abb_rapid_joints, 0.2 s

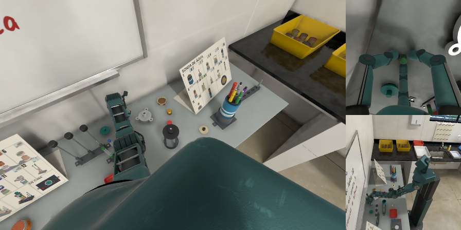R joints 30 40 49 8 -50 168, 587 -276 837, 0 0 -100, -94 35 0, 24, tips 0 -21 152, 17 10 152, -18 10 152. Torso joints 712. Base. Head -56 57. Camera 70 -58 1593, 31 -45 -84, -83 -56 0
MoveAbsJ [29.7,39.7,49.5,7.5,-49.5,168.0], vmax, fine, tool0;
g_MoveTo 24.0;
Set_thumb [0.0,-20.7,152.3];
Set_index [17.3,10.0,152.1];
Set_middle [-17.6,10.2,152.1];
Set_torso [712.1];
Set_base [0.0,0.0,0.0];
Set_head [-55.6,57.3];

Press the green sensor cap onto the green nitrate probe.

MoveAbsJ [29.7,39.6,49.7,8.0,-49.7,167.4], vmax, fine, tool0;
g_MoveTo 18.7;
Set_thumb [0.0,-15.7,152.3];
Set_index [13.3,8.0,152.1];
Set_middle [-13.6,8.2,152.1];
